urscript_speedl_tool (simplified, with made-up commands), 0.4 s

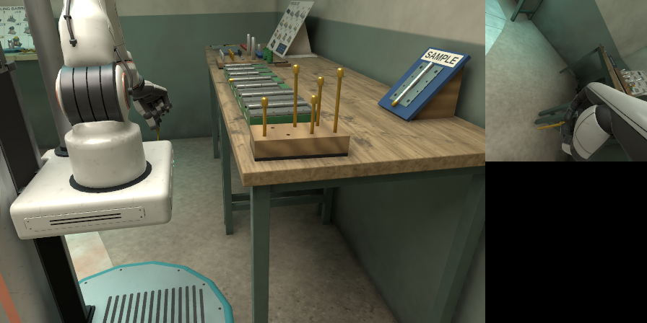R -321 438 1216, 31 95 0, -1 0 100, 0, tips 25 52 155, 26 79 157, 9 62 96, -14 59 85, -30 57 77. Base. Camera 1118, -1 43 90, 100 2 0

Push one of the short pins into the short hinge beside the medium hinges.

speedl(in_tool([-0.007, 0.001, -0.011, 0.01, 0.01, 0.02]), a=5)
rq_move(254)
set_thumb([0.000, 0.000, 0.000])
set_index([0.000, 0.000, 0.000])
set_middle([0.000, 0.000, 0.000])
set_ring([0.000, 0.000, 0.000])
set_little([0.000, 0.000, 0.000])
set_base([0.000, 0.000, 0.000])
